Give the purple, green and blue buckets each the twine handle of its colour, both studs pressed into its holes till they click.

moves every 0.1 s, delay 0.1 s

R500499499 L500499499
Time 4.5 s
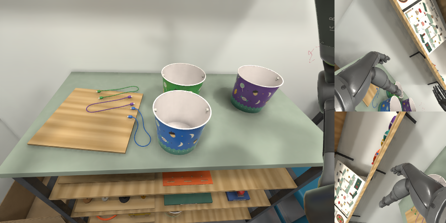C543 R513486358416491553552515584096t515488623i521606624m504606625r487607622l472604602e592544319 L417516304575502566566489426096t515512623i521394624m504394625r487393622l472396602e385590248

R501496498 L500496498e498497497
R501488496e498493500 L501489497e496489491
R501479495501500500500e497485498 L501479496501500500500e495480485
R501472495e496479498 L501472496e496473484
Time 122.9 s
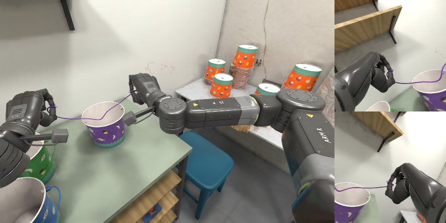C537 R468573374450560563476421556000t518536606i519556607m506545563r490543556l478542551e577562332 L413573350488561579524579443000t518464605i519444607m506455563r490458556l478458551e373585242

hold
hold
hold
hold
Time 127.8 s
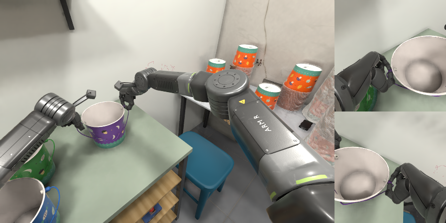C538 R451612402478597494438491578000t518536606i519556608m506545563r490543556l478542551e535553336 L412613371509598520568509427000t518464605i519444607m506455563r490457556l478458551e397587271

R499501499 L500500500
hold
hold
hold
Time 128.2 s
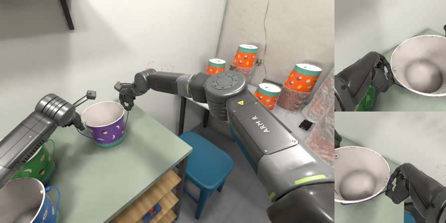C538 R450613402478597494438491578000t518536606i519556608m506545563r490543556l478542551e535554336 L412613372509598520568509427000t518464605i519444607m506455563r490457556l478458551e397588271

hold
R499498497 L501499499
R498498496 L503499500
R497498495 L504498501
R496498495 L506498503
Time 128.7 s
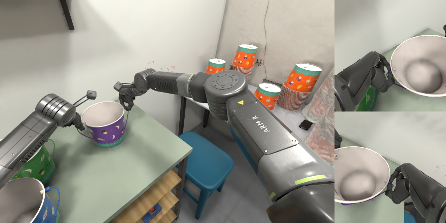C538 R450613402478597494438491578000t518536606i519556608m506545563r490543556l478542551e535553336 L412613372509598520568509427000t517464605i519444607m506455563r490457556l478458551e397588271

R494498494 L507498503
R493498493 L508498503
R493498493 L507498503
R495498494 Lt504485493i503516489
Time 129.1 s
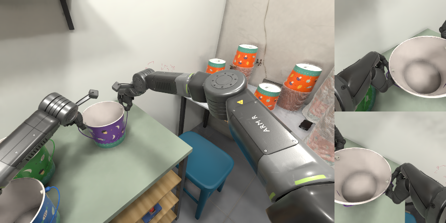C538 R449612401478597494438491578000t517536606i519556608m506545563r490543556l478542551e534553336 L413613373509598520568509428000t517464605i519444608m506455563r490457556l478458551e398587272

hold
R496499494 L505498501
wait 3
R497499496 L504498500
R499500497t502511495i503487490e495500500 L503498499t504489495i502512492
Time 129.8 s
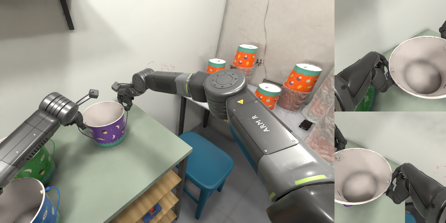C538 R449612401478597494438491578000t516536606i519556608m506545563r490543556l478542551e534552336 L413613373509598520569509428000t516464605i519444608m506455563r490457556l478458551e399587273

R500500498t501504498i501495497 L502499498t501496498i500505497
R500499498t500499500i500501500 Lt499500500i500499500
R500499499t500499500 L500499498t499501500i500499500
R502500499t500498500i500502500 L499499498t500502500i501499500
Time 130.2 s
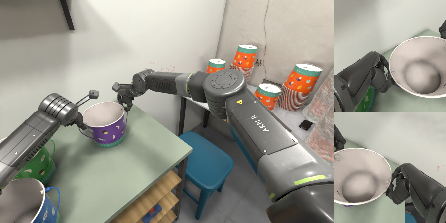C538 R449613401478597494438491578001t517535606i518557608m506545563r490543556l478542551e534552336 L413613373509597520568509427001t517465606i518443608m506455563r490457556l478458551e398587272

R503500501t500497501i500502500 L497500497t500503500i500499500
R505500502t500494500i499507499m500499502r500499501l500499501 L496500496t500506501i499493499m500500502r500501501l500501501
R504499501t500493501i499508499m500499505r500500503l500500503 Lt500507500i498491499m500501505r500500503
Rt501497500i499505500m500499506r500499504l500499504 Lt501504500i499494500m500502507r500501504l501502505
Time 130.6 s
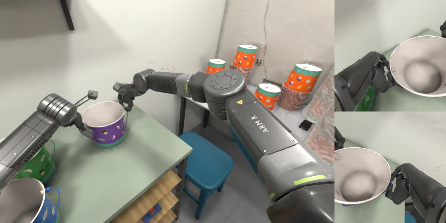C538 R450613402478597494438491578006t516532606i518560608m506545563r490543556l478542551e534553336 L412614372509598520568509427006t516468606i519440608m506455563r490457556l478458551e398588271

Rm500500506r500499503l501498506 Lt501501500m500501507r500502507l501501503
Rm500500506r500497504 Lm500500506l501501506
Rm500499505r500498504l500499502 Lr500501505l500501504
R501497499m500499504r500499505l500499503 L500497498t500499500i500501500l500501504
